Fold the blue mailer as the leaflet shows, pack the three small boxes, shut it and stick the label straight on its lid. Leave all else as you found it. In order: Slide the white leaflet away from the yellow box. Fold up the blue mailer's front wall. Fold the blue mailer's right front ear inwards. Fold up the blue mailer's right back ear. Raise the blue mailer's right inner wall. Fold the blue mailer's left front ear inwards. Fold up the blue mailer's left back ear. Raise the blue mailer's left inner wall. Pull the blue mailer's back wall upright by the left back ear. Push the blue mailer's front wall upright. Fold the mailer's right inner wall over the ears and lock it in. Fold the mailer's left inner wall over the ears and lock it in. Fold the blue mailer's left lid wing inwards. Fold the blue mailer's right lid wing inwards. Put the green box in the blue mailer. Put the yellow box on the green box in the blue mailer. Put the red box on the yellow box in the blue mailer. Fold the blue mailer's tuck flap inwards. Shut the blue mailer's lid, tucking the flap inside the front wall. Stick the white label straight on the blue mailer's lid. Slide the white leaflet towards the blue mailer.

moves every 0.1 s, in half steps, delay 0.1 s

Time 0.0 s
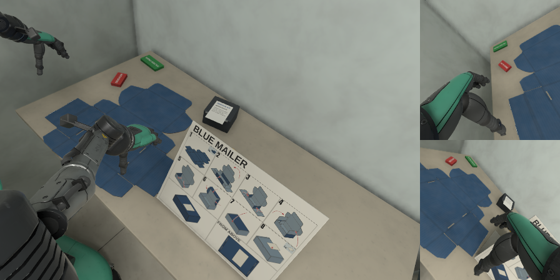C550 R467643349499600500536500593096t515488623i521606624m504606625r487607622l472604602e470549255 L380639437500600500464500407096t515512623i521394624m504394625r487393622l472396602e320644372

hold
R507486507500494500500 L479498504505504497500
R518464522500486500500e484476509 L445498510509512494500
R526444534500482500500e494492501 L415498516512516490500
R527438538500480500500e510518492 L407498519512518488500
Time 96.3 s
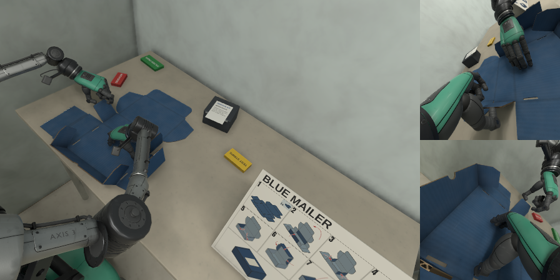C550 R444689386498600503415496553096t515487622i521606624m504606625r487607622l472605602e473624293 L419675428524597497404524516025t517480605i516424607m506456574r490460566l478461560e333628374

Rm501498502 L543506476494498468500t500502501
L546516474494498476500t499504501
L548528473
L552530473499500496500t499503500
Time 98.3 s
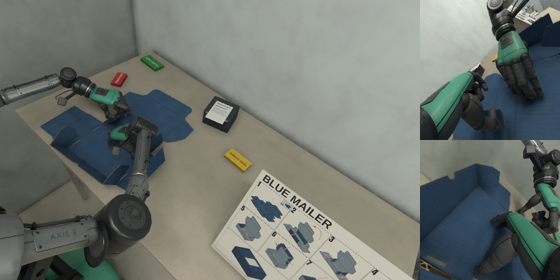C550 R444689386498600503415496553096t516487622i521606624m504606625r487607622l472605602e473624294 L438676416543590494411543514027t516482606i516424607m506456574r490460566l478461560e340634366

L459464525500506502500
Rm500498503 L450476525500510510500
L439490523503516517500
L432500523506520524500
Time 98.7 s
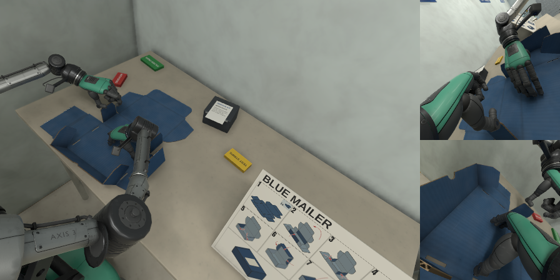C550 R444689386498600503415496553096t516486622i521606624m504606625r487607622l472605602e473624294 L428667420541591493411541519027t516482606i516424607m506456574r490460566l478461560e332631371

L427508520505522525500
Rm499499502 L427510520505520525500
R500544492 L423516518506518524500
Rm499499501 L423520518506518522500
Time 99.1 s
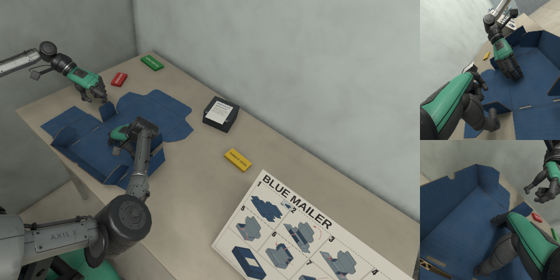C550 R444689386497600504415496553096t516486622i521606624m504606626r487607622l472605602e473624293 L415668422526596493409527532027t516482606i516424607m506456574r490460566l478461560e328628374

L420528515503518517500
L420534515502516513500
L418538513502514511500
L418540511504512509500
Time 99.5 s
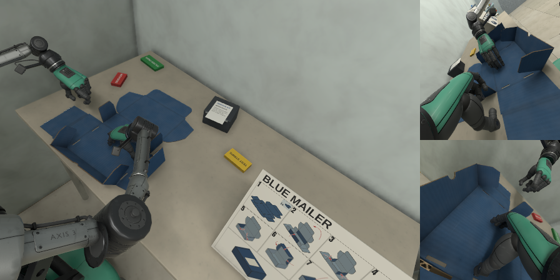C550 R444689386498600503415496553096t516486622i521606624m504606625r487607622l472605602e473624293 L398673425514599494411515543027t516482606i516424607m506456574r490460566l478461560e322625376

L423544509503510507500
L433552507501510506500
L458558508501506506500
L483564505
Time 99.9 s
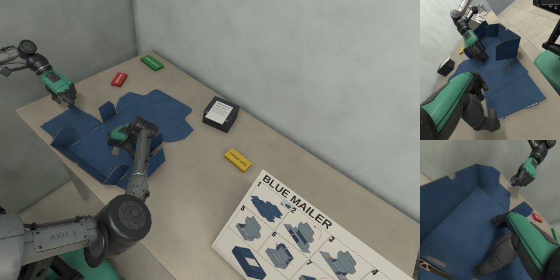C550 R444689386498600503415496553096t516487622i521606624m504606625r487607622l472605602e473624293 L382681426509600496414510550027t516482606i516424607m506456574r490460566l478461560e316625374

Rt497506501 L499554504
L503538505
Rm499499502 L503526505
L504522503
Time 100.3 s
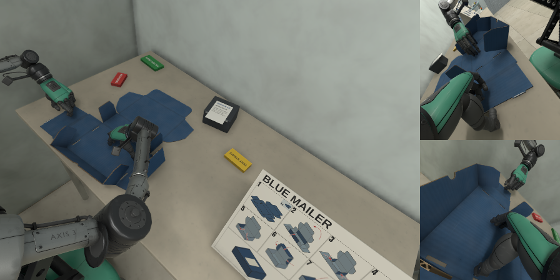C550 R444689386498600503415496553096t516487622i521606624m504606625r487607622l472605602e473624294 L379691426507600496414508551027t516482606i516424607m506456574r490460566l478461560e318627374

L504516503
Rm500500502
Lt500501500
hold
hold
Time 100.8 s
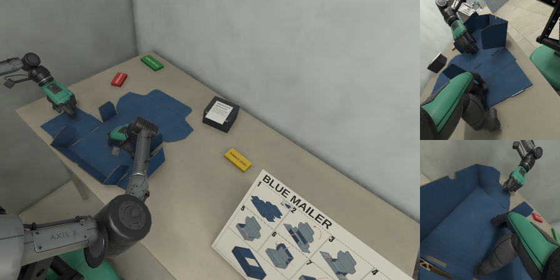C550 R444689386498600503415496553096t516487622i521606624m504606625r487607622l472605602e473624294 L380693426507600497414508551027t516483606i516424607m506456574r490460566l478461560e319627374

hold
L508506502
R499542494 L513506496
L518504493
L518504493
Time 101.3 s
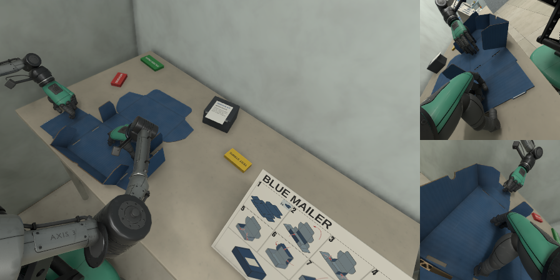C550 R444689386498600503415496553096t516487622i521606624m504606625r487607622l472605602e473624293 L381693425507600497414508551027t516483606i516424607m506456574r490460566l478461560e319628373

hold
L510504500
Lt500498500
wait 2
L508504500t499497499
L511502498
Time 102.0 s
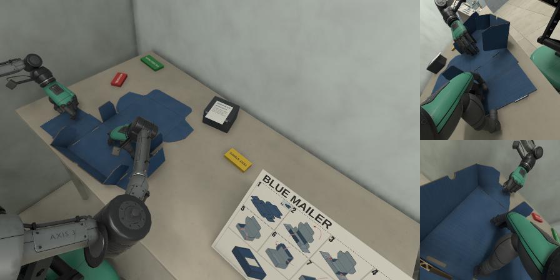C550 R444689386498600504415496553096t516486622i521606624m504606625r487607622l472605602e473624293 L382693425507600497414507551029t516485607i516424607m506456574r490460566l478461560e319628373

R497542495 L511496498
L513488498t500496498
Rm499501501 L513480498
L515474497t500495497
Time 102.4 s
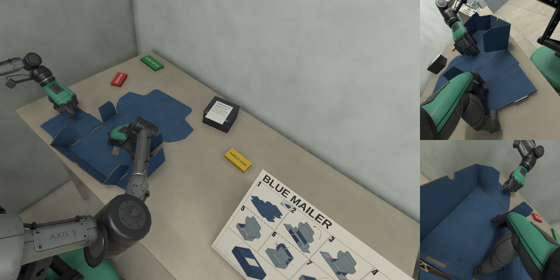C550 R444689386497600504415496553096t516486622i521606624m504605625r487607622l472605602e473624293 L382691424506600497414507551030t516485608i516424607m506456574r490460566l478461560e319628373

L518472493
L520472492t499494497
Rm499502502 L522474490e491494502
L524478490t499494496e495494503
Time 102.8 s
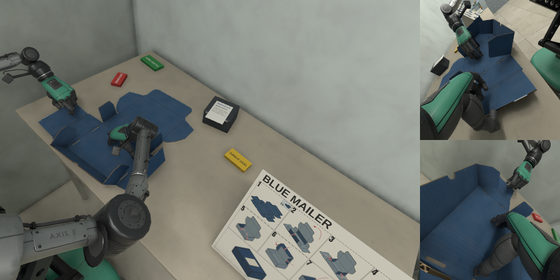C550 R443689386498600503415496553096t516486622i521606624m504605625r487607622l472605602e473624294 L383685424506600497414507551029t516484607i516424607m506456574r490460566l478461560e317627373

L522488494e500498502
Rm499503502 L517500495
hold
hold
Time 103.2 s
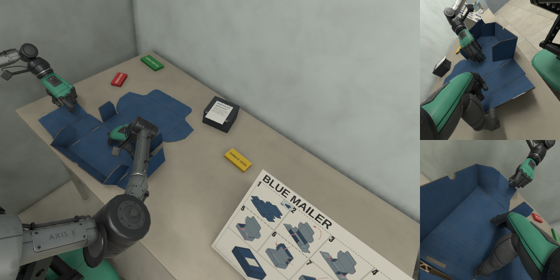C550 R443689386497600504415496553096t516486622i521606624m504605625r487607622l472605602e473624294 L384681423506600497414507550026t516481606i516424607m506456574r490460566l478461560e315626374

Lt499498498
Rm500504501
L520498494495502493500t499498499
L529486487490502488500t499499499
L536478483486502479500
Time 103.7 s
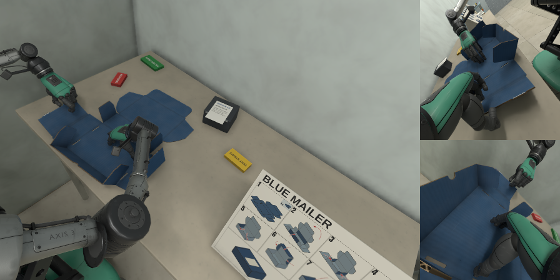C550 R443689386497600504415496553096t516486622i521606624m504605626r487607622l472605602e473624293 L386679422510599495414511551026t516481606i516424607m506456574r490460566l478461560e315626373

R499542494m499505501 L538480481483502474500
L540486481479502470500t499500499
L542492482478500467500t499501500
Rt497506501 L543500480479500470500
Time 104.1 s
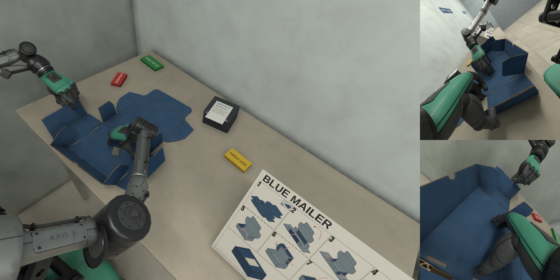C550 R444689386498600504415496553096t515487622i521606624m504606626r487607622l472605602e473624293 L392674418526595485418530549024t517480605i516424607m506456574r490460566l478461560e316628372

Rm500504500 L545508478483500474500t498503500
L550520475489500484500t498503501
R499542494 L552530473t498505501
L552534473500502500500
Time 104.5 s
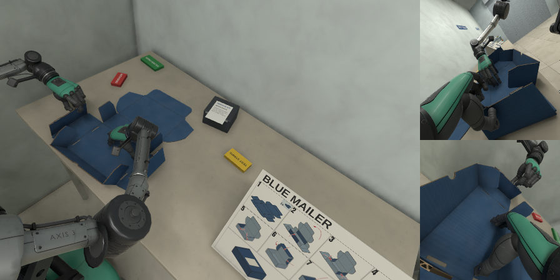C550 R444689386498600503415497553096t516487622i521606624m504607625r487607622l472605602e473624294 L401675412540589477424546546026t515482606i516424607m506456574r490460566l478461560e321631370

L548538475501502504500t500502500
L531530486501500506500
L515516497t501501500
hold
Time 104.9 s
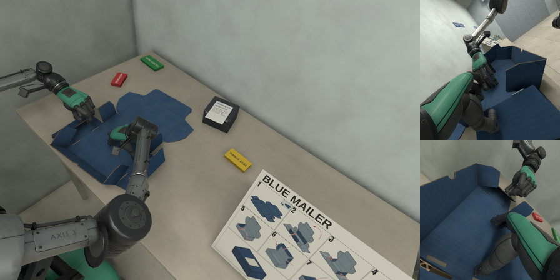C550 R444689386498600503415497553096t516487622i521606624m504607625r487607622l472605602e473624294 L408680407537590478423543546028t515484607i516424607m506456574r490460566l478461560e325634368

Lt501500500
hold
Rm500503502 Lt501499499
hold
L494488509498500498500
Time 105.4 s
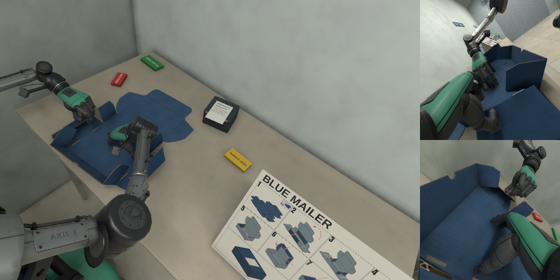C550 R444689386498600503415497553096t516487622i521606624m504607625r487607622l472605602e473624294 L408680407537590478423543546028t516483607i516424607m506456574r490460566l478461560e325634368

L482466517497500495500t501500500
L473450523497500495500
L473446523497500495500
R499542494 L482448521498500498500
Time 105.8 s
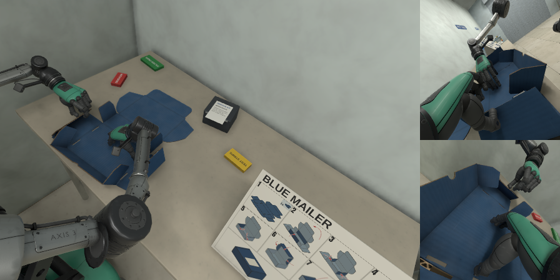C550 R444689386498600504415496553096t516487622i521606624m504607626r487607622l472605602e473624293 L404672410539589477424546546027t517483606i516424607m506456574r490460566l478461560e321632369

L492454519504500503500
Rm499503501 L506470520512500511500t499500500
L521490520519502518500
Rm499503500 L531504520524502521500e508482520
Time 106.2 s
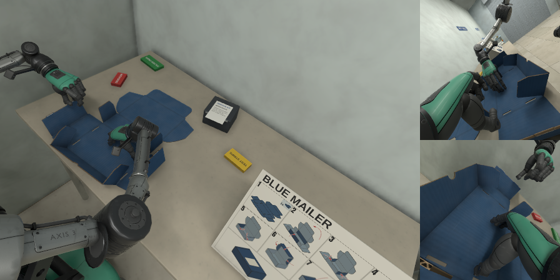C550 R444689386498600503415496553096t516487622i521606624m504607626r487607622l472605602e473624293 L402664413538591481423542547027t517483606i516424607m506456574r490460566l478461560e319631370

L533510519526500521500
L531510518528500522500
L531508518526500521500
L526506515519502516500
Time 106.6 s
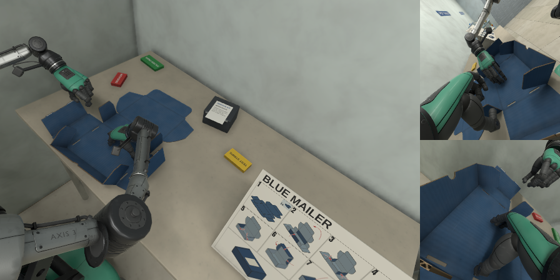C550 R444689386498600503415497553096t516487622i521606624m504607625r487607622l472605602e473624294 L408665416524597497418521554027t516483606i516424607m506456574r490460566l478461560e322627374

L514506511509500508500
hold
Rm499502502
L501504504
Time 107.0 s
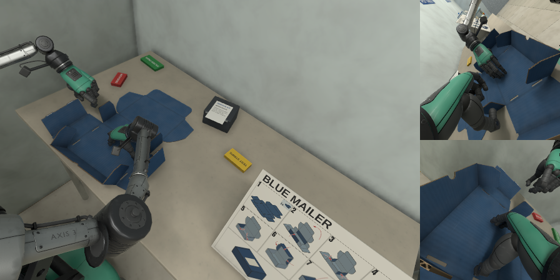C550 R444689386498600503415497553096t516487622i521606624m504607625r487607622l472605602e473624294 L411666418517598506417510555027t516483606i516424607m506456574r490460566l478461560e324626375

hold
Lt500500501i500499502
Lt501504507i500494509m500500509r500500503
Lt504513515i501483516m499492529r499500521l502504510
Lt500522515i502479514m498465546r497477548l500493536
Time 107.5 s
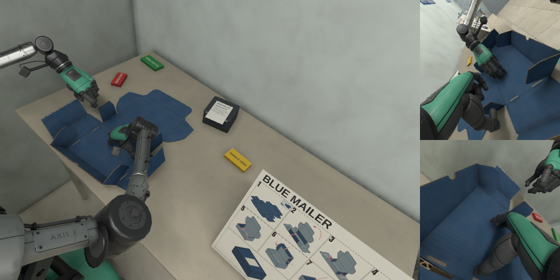C550 R444689386498600503415496553096t516487622i521606624m504607625r487607622l472605602e473624294 L411666418517598506417511555029t516484609i516421612m506457577r490460567l478461560e324626375

Lt497523508i505480506m499446538r497449550l495462547
Lt497516501i502490500m499453518r498436529l491434528
Li503495499m499475503r500462507l493450507
Lm500486500r501481498l499475494
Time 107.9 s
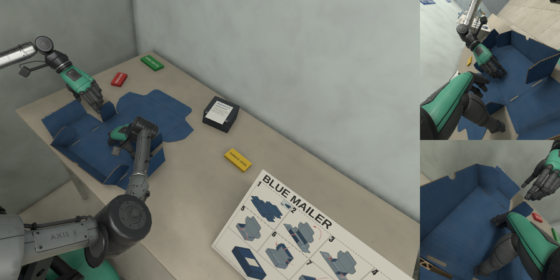C550 R444689386498600503415496553096t516487622i521606624m504607625r487607622l472605602e473624294 L410666418517598506417511555093t515509623i520396624m504407626r487413624l474424610e324626375

Lt500501500i501499500r500493498l500491496
Ll500493497
hold
hold
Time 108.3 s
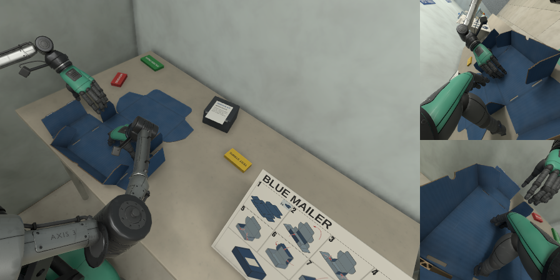C550 R444689386498600503415496553096t516487622i521606624m504607625r487607622l472605602e473624294 L410666418517598506417511555096t515512623i521394624m504393626r487393621l472397603e324626375

hold
R499522494 L510504510502504502500t500493502i500502501m500502500r500502500l500502501
R499502494 L519504516501506506500t500488501i500507501m500507499r500508500l500506503
R498484498 L527504519500508508500t500484501i500511501m500512499r500512500l500510505
R494468499496500497500m501500500e515484499 L525502519503508507500t500488500i500513500m500512500r500512500l500511504
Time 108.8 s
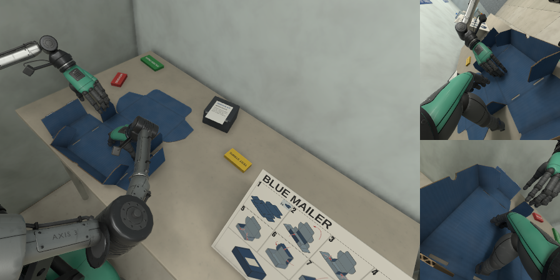C550 R444688385498600501415497553096t513492623i521606624m503609626r487607622l472605602e474624293 L414666420514599506419508558083t515500625i521402625m504401625r487402622l472405607e329624377

R476472497501506496500t502497500m501498499e514488492 L522500514503508507500t500489500i500512500m500513500r500512500l500512502
R455490491503512494500t502496500m501498499 L520498512503506507500t500488500i500512500m500512500r500512500l500511501
R445506489503514494500t502497500 L522500512503506507500t500488500i500512500m500512500r500512500l500511500
R453508493503512494500 L522502512503506507500t500489500i500512500m500512500r500512500l500511500
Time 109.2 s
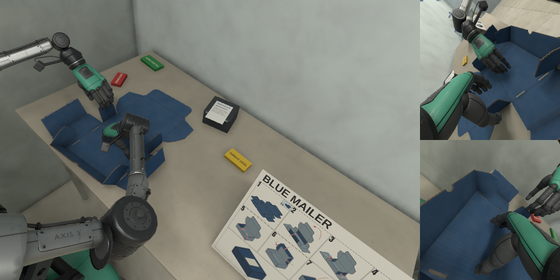C550 R438685384501600503418499557096t514488623i521606624m504607626r487607622l472605602e476622291 L417666423510599507421504562056t515487625i521416625m504415625r487416622l472419609e335622379

R466512495503508496500 L520504514503506505500t500491500i500512500m500512500r500512500l500511500
R478514498500506498500 L516506511503506505500t500491500i500512500m500512500r500512500l500504500
R488516498 L513510507t500494500i500504500r500507500l500501500
R496516499 L507512505502504502500t500492498i500504499m500502499r500505500l500503500
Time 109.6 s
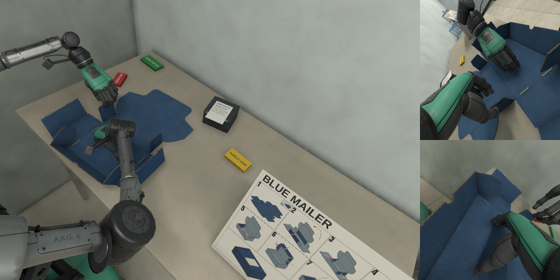C550 R432687383503600503421500562096t515488623i521606624m504607625r487607622l472605602e475624290 L421667425507599508424500565029t515475625i521432625m504431625r487431622l472429609e342618381

R500518498 L504518503t500499500i500503500m500501500r500502500l500503500
R500518498 L502520502t500499500i500501500r500503500l500503500
R500518498500500498500 L500522500t501488496i500506498m500504499
L500522500t500499500i500502500m499501500r500501500
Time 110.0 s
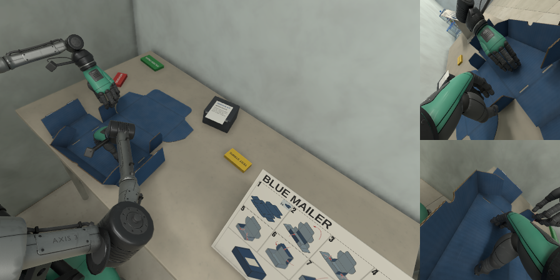C550 R432689383502600505422498562096t515488623i521606624m504606625r487607622l472605602e474625289 L422671425506599509425499566020t515469623i521435625m505433625r487435622l472433609e346617381

L500522502t500497500i500502500m500501500
L500522502t501488496i500506498m500503499
L500522502t500501500i501500500m500500501
Rm499501501 L500522502t501494498i500504499m500503499
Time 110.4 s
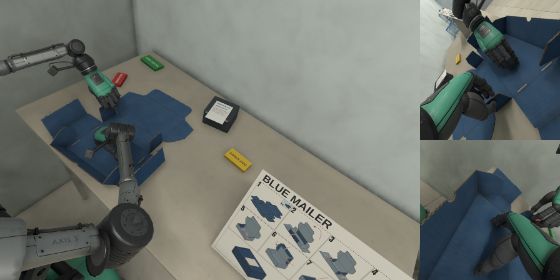C550 R432689384502600506422498562096t515488623i521606624m505606625r487607622l472605602e474625289 L422675425506599509425499566008t516461621i521440623m504436624r487435622l472433609e347617380

Lt499510503i500496502m500500501
Rt501500500 L502506502
hold
Rm498501502
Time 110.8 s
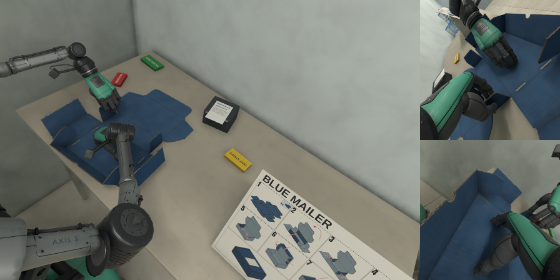C550 R431689384502600506422498562096t515488623i521606624m505606625r487607622l472605602e474625289 L422677425506599509425499566019t515470624i521436625m504436625r487435622l472433609e348617380

Rm498502502
hold
L500500502
L498500500
L498500500
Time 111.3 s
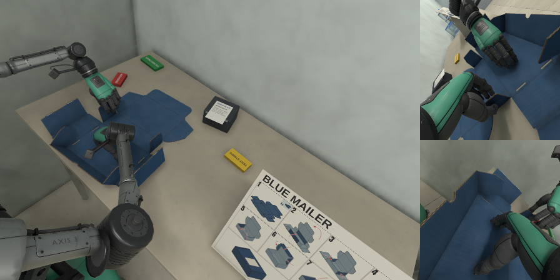C550 R431689383502600507421497562096t515488623i521606624m504606626r487607622l472605602e474625289 L422677425506599509425499566019t515470624i521436625m504436625r487435622l472433609e348617380

Rm498503500
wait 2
R502520498t499500500 Lt500499500i500502500m500502500r500502500l501503500
R502526498 Lt500495500i500505500m500505500r500505500l500506500
R502532498 Li500505500m500505500r500505500l500506500
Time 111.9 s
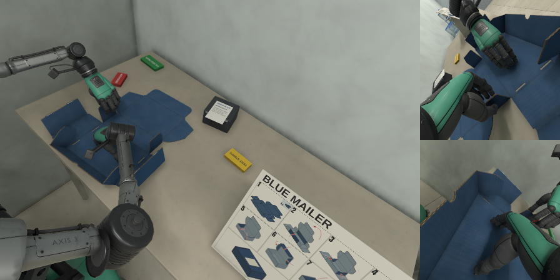C550 R432689383502600507421497562096t515488623i521606624m504606625r487607622l472605602e474625289 L422676425506599509425499566019t515470624i521437625m504436625r487436622l472434609e347618380

R502536498m498503501 Li500505500m500505500r500505500l500506500
R503536496m498504501 Lt500496500i500506500m500505500r500505500l500506500
Li500506500m500505500r500505500l500506500
Rt500503500m498505501 Lt500496500i500506500m500506500r500505500l500505500
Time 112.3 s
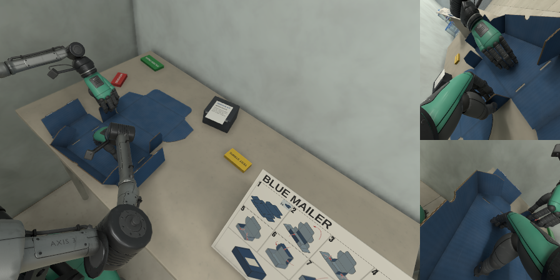C550 R431689384502600508422496562096t515486622i521606624m504605625r487607622l472605602e474626289 L422676424506599509425499566007t515465624i521443626m504443626r487442622l472442610e347618380

Rm498506501 Lt500496500m500505499r500505500
Rt501504501 Lt500497499i500503498m500501499r500506500l501505500
Rt501505501 Lt501491497i499506497m500500499
Rt501507502m498506501 Lt502485494i499509496m500502498
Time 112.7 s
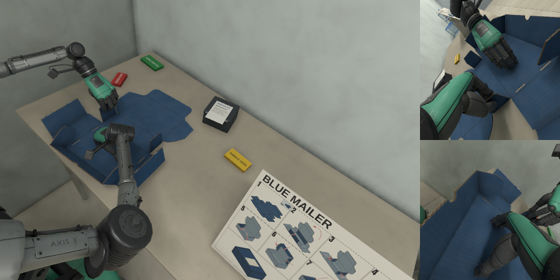C550 R431689384502600508422497562096t515486622i521606624m504605625r487607622l472605602e474626289 L422676424506599509425499566000t515463624i521447626m504448625r487450622l472449610e347618380

Lt502484494
Rt501506502 Li499511496m500503499r501504498
Ll500501500
Rt501505501m498506502
Rt501506502 L502502509r501503499
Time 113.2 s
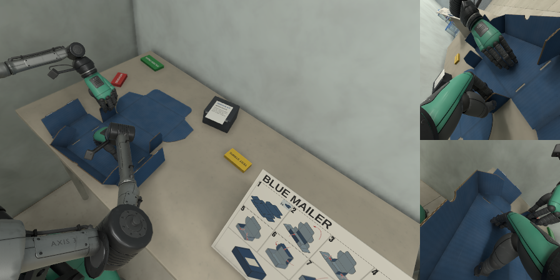C550 R431689384502600507421497562096t515487622i521606624m504606625r487607622l472605602e474626289 L422676424506599509425499566000t515461624i520448626m504449624r487451622l473451610e347618380

Rt501506501m498507501 L502504509
Rt501505501
hold
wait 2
L496502499511500494500
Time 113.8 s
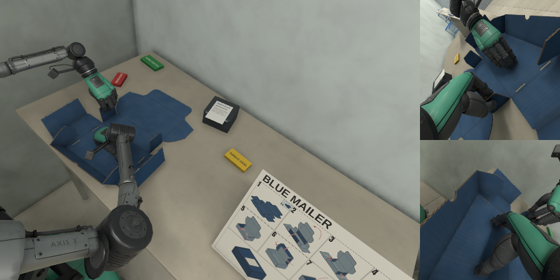C550 R432689383502600508421497562096t515488622i521606624m504607625r487607622l472605602e474626289 L422676425506599509425499566000t515461624i520448626m504449624r488451622l473451610e348618380

L492500490523500486500
Rm497506500 L485502481528500483500
L484504479526500481500
L484510479526500481500
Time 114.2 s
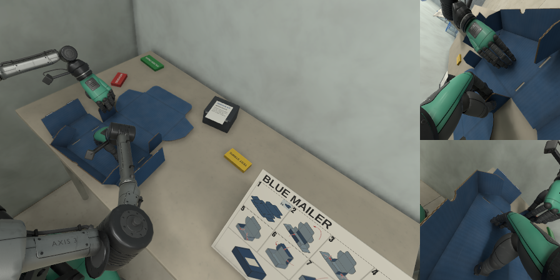C550 R432689384502600507421497562096t516488622i521606624m505607625r487607622l472605602e474626289 L421676423514597522425496566000t515461624i520448626m504449625r488451622l473451610e336624377

L484516479524500482500
L485520475521500486500
L481522474518502489500
Rm497505501 L479526471512502492500
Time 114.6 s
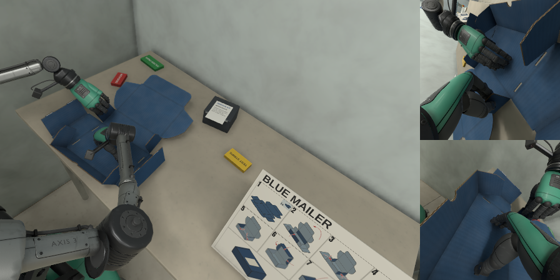C550 R432689383502600507421497562096t515488622i521606624m504607625r487607622l472605602e474626289 L418675420526588539423494564000t513462624i520448626m504449624r488451622l473451610e322631371

L477530471507500495500
L477534469504500499500
L477536473502500500500
Rt501504501 L485532483500500500500t507484495i500510496
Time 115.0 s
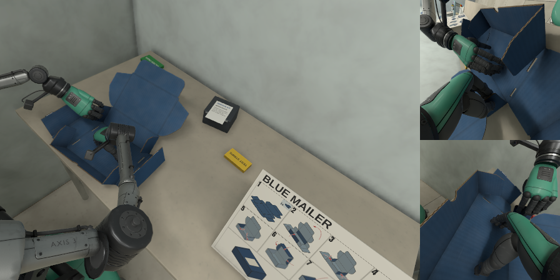C550 R432689383502600508421497562096t515488622i521606624m504607625r487607622l472605602e474626289 L415677414531583547423492564000t512462624i520448626m504449624r488451622l473451610e313633366

hold
Rm498505500 L497518504
hold
hold
hold
